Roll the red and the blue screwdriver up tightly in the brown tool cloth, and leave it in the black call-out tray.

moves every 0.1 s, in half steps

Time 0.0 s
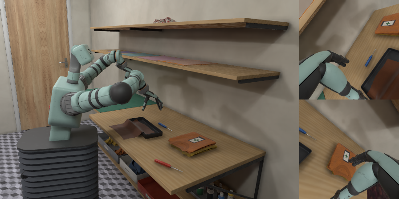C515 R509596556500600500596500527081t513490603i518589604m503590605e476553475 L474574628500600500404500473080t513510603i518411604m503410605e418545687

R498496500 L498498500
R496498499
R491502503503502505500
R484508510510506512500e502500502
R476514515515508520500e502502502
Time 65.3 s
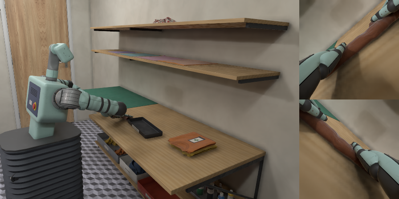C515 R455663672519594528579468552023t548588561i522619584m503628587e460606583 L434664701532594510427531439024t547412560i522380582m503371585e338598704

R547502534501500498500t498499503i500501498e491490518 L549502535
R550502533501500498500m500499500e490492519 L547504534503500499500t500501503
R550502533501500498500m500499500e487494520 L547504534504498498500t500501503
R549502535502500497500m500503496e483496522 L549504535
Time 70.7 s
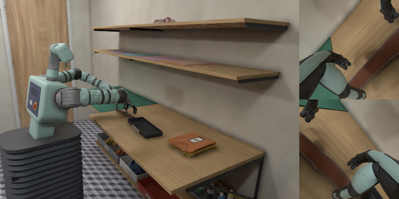C515 R469647678500600500580500561062t513502605i518576605m504577605e459587591 L445648710500600500421500439063t513498605i518422605m504422605e357573700

R499538497t500503500i500495500m500499500 L498538496t500495500i500504500m500502500
R499524497t500499500i500499500m500499500 L498522496t500499500i500501500m500501500
Rt500501500i500499500m500499500 L498506499i500501500m500501500
Ri500501500 Lt500501500
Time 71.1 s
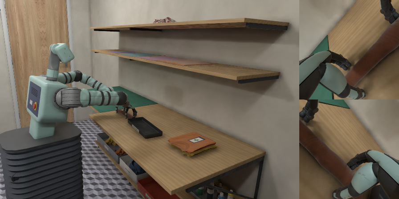C515 R469652678500600500580500561059t513503605i518574605m504576605e458591591 L445652709500600500421500439059t513496605i518425605m504424605e358577700

Rm500499500
Rt500499500i500499500m500499500 Li500501500m500501500
Rt500505500i500493500m500493500 Lt500494500i500506500m500506500
Rt500510500i500488500m500488500 Lt500488500i500512500m500512500
Rt500510500i500488500m500488500 Li500512500m500512500
Rt500510500i500488500m500488500 Lt500489500i500512500m500512500
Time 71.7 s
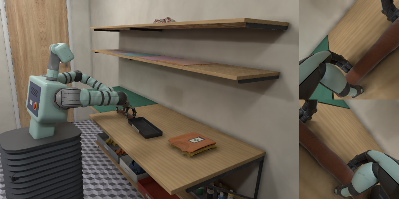C515 R469652678500600500580500561041t513511605i518564605m504565605e458591591 L445652709500600500421500439040t513487605i518435605m504435605e358577700

Rt500510500i500490500m500489500 Lt500490500i500511500m500511500
Rt500510500i500495500m500495500 Lt499491500i500506500m500505500
Rt500506500i500496500m500495500 Lt499497500i500505500m500505500
Rt500505498i500495499 Li500502500m500501500
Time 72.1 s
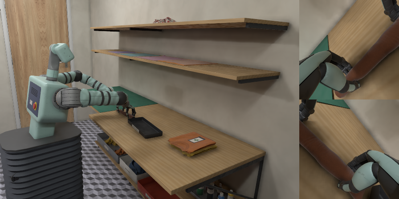C515 R469652678500600500580500561023t513521605i518556605m504556605e458591591 L445652709500600500421500439021t513478605i518444606m504444605e358577700

Rt501510497i500491498m500495499 Lt501494498i500506498m500504499
Rt501515496i500488497m500494498 Lt501487496i499510497m500505498
Lt501486496i499510497m500505498
Rt501509498m500496499
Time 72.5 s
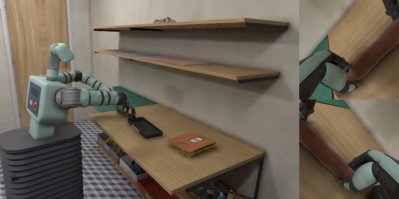C515 R469652678500600500580500561010t513528603i518550605m504551604e458591591 L445652710500600500421500439018t513477604i517446605m504446605e358577700

Rt500506498i499493498
Rt500503499i499495499m500498500 Lt501488497
Rt500501500i499497499m500499500 Lt501489497
R499490497t500500501 L498490496i500509498m500504499e507494497
